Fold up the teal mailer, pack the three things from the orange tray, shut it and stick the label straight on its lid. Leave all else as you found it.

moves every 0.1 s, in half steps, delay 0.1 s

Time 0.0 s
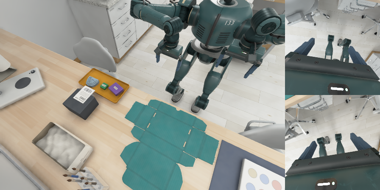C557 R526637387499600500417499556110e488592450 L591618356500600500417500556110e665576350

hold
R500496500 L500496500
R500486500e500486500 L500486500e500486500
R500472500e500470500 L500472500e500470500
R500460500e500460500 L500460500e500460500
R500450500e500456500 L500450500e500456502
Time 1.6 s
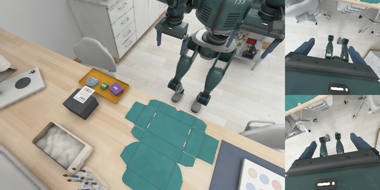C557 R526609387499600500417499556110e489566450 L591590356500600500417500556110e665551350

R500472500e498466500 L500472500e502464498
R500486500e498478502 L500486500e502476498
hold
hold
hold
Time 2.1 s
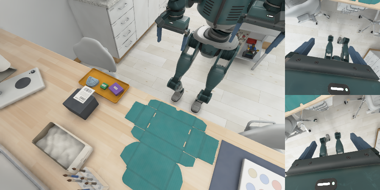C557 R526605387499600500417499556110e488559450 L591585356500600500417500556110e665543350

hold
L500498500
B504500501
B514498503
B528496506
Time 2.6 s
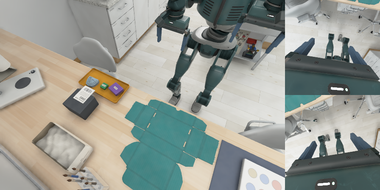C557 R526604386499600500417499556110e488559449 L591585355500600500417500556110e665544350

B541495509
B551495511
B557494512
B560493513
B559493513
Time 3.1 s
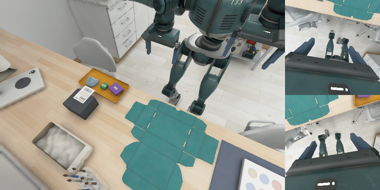C557 R512604363499600500415499553110e473559428 L578585334500600500415500552110e653544334

B555494512
B547495510
B536496508
B523497505
B510499502
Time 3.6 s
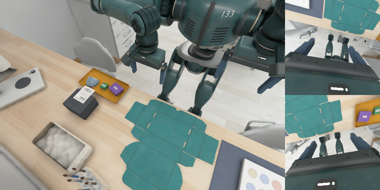C557 R498605339500600501413499550110e457559401 L566585313500600500413500549110e640544314

hold
hold
hold
hold
hold
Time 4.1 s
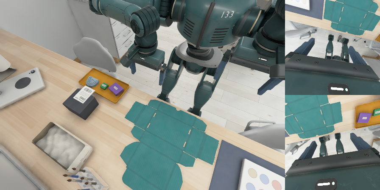C557 R498604338499600500413499549110e455559398 L566585313500600500413500549110e639543313

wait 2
L498500502
L495502507504496503500
L487504514509494508500
L482506519512490512500
L475506528518484515500
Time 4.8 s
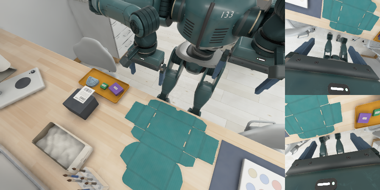C557 R498604338499600500413499549110e455559398 L565585314499600502412498547110e639544312

L467504537524480516500e504506499
L460498544529476519500e506504499
L455494549535472522500e507510497
L452488553541466521500e509516493
L450480554549462521500e511518494
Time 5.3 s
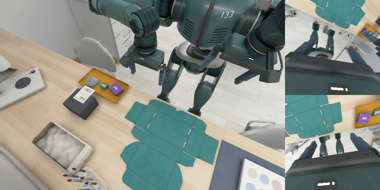C557 R498604338499600500413499549110e455559398 L554586325478595524407472524110e640546311

L446468554557456522500e513520494
L442456551564452519500e513520494
L442444543570448516500e511522494
L442432532579446512500e513522494
L444424517588444509500
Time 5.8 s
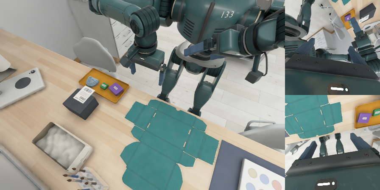C557 R498604338499600500413499549110e455559398 L539576339446566552416460464110e643551310

L448422497595442504500
L452422473602442499500
L458426450608442496500
L465436431612442495500
L475454410617444494500
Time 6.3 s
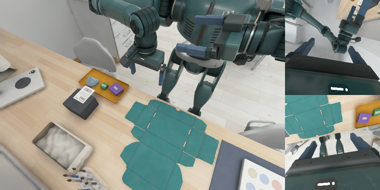C557 R498604338499600500413499549110e455559398 L525555335415514550453521414110e647558309

L486476396619446492500
L496502384621446493500
L506528381621448493500
L518554383621448493500
L531578392619446492500
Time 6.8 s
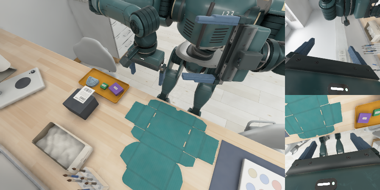C557 R498604338499600500413499549110e455559398 L522552307400492499492597476110e652564309

L545600406615444490500
L555614426610442489500e515512507
L565624444601442489500
L571626466595442488500
L579626487590440485500
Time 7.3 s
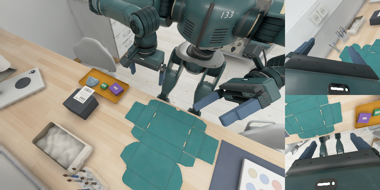C557 R498604338499600500413499549110e455560398 L535579283415528456486569571110e656570310

L584620507582442482500
L586610521572444480500
L586598533565448477500
L584582543557452475500
L579568546549454476500
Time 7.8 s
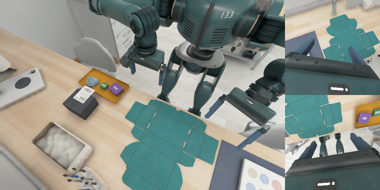C557 R498604338499600500413499549110e455560398 L558611286449575457447512584110e661574312

L573556547543458475500e506514501
L567546546537466476500
L558534542530472479500
L548524537524476480500
L542516530519480483500
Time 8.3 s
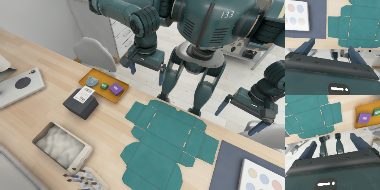C557 R498604338499600500413499549110e455559398 L577626298480596478421497561110e663577313

L530512524514484488500
L520508516508490491500
L511504508503496494500
hold
hold
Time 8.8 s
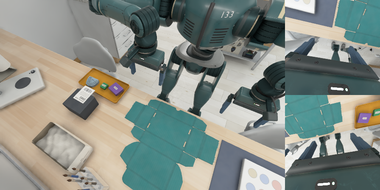C557 R498604338499600500413499549110e455559398 L585629304493599487413500550110e664577313

hold
R502500500
R506502499499502496500
R514502498499506492500
R525502496498512486500e500500502
R536502494498516479500e499496504
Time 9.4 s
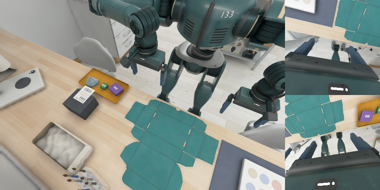C557 R500605338502600500414502551110e455560398 L585629304493599488413500550110e664577313

R544500493498522475500e497502504
R552498493499526469500e495504505
R560494492503532462500e495504505
R567488489505538458500e495504505
R571480488508542453500e495508505
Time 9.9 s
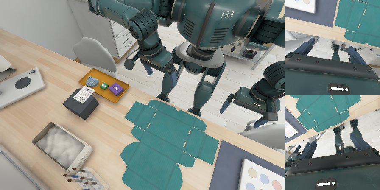C557 R515604336531595495435525572110e454560399 L585629304493599487413500550110e664577313

R574470484513546447500e495506507
R572460480518552442500e495506507
R570448474523556437500e492508509
R562438468530560432500e492508511
R550432460539564430500e495508507
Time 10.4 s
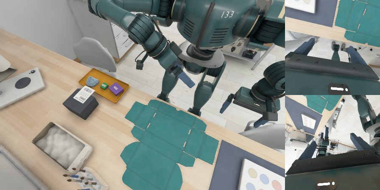C557 R534593330571568483494530595110e453562401 L585629304493599487413500550110e664577313

R535426451546564425500e492510509
R516422442551566419500e492510511
R495426434555566416500e492510511
R474432428559566415500
R452446425564566412500
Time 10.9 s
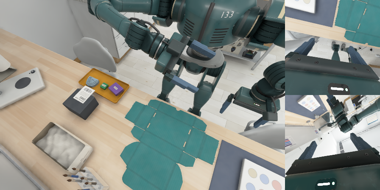C557 R539574314585523452553465578110e452563403 L585629304493599487413500550110e664577313

R432462425565566408500
R415480430565564406500
R405502439566562402500
R400524454566562400500
R401546473566562402500e491512515
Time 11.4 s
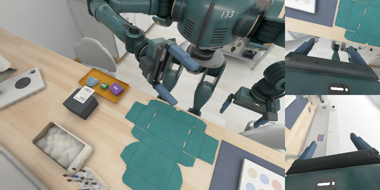C557 R518568296550502414512401505110e450566406 L585629304493599487413500550110e664577313

R410566494563562403500e491512517
R420584515563562405500e491510519
R433598535564560412500
R446606554563560420500
R459608570561560427500
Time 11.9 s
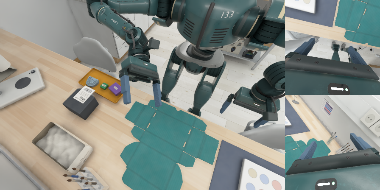C557 R496589299508534406424441472110e447569411 L585629304493599488413500550110e664577313

R471606582560558437500
R484598593558556447500
R491588600556554457500
R496574603555550465500
R500562604551544472500
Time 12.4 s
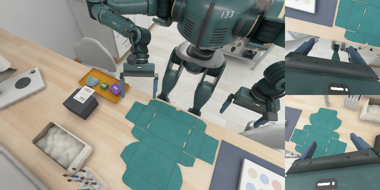C557 R490614321494575434400495503110e445573415 L585629304493599487413500550110e664577313

R503550598546540480500
R505538590541534485500
R504526580534528490500
R502518567530524493500
R503512555525518496500
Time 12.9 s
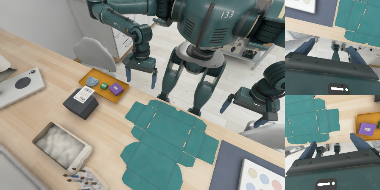C557 R491627348493596472408505539110e445574418 L585629304493599488413500550110e664577313

R503508541519512497500
R501504527513508498500
R500502512506504499500
R499502504502502500500
hold
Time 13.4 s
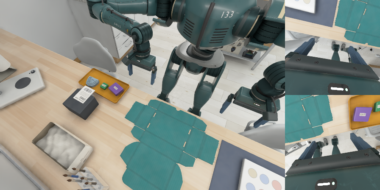C557 R492629358493599488413500550110e444574419 L585629304493599487413500550110e664577313

hold
R520520477502498498460 L466516506504500499460
R536544456505498497460 L433536511507500497460
R530564455507498497460 L432558504507498495460
R516572466505500497460 L449568499507498497460
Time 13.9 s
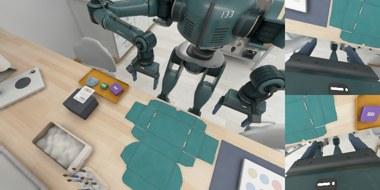C557 R496635352495599491413500549096e446576412 L576634305495599491413500550093e656578309

R504570478503500496460 L468570495504500499460
R496562485502498498460 L486566489502500498460
R495544491502498498460 L493548491502500500460
R497526495500500500460 L497528493502500500460
R498510498500500500460 L500512498500500500460
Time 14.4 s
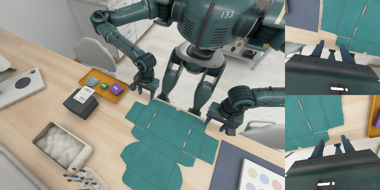C557 R497651347497600494413500549051e448585405 L570650304497600495413500549048e646585304

R498502500500500500460 L500504500500500502460
R500500500500500500463 L500500500500500500465
hold
hold
hold
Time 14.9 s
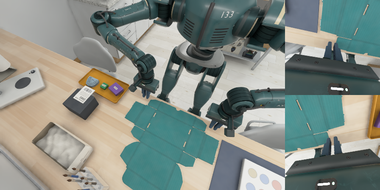C557 R497652347497600494413500549010e448585405 L569651303497600495413500549007e645585304

hold
hold
R498532500 L500532500500498502500
R498562500 L502562500498496502500
R500558500 L502558500
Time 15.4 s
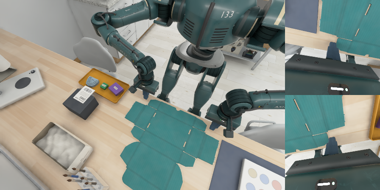C557 R496657347497600494413500549000e448587405 L570656303496600494412500548000e645587304

R500536500 L500536500e494510499
R500518500 L500518502e496502499
hold
L500508500502500500500
hold
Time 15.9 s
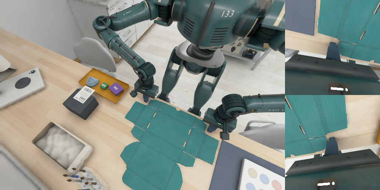C557 R496662347497600494413500549000e449591404 L570662303496600493412500548000e644589304

hold
R507504497 L495504505
R513500494 L488502508
R516500493 L486500510
R511498496 L489498506
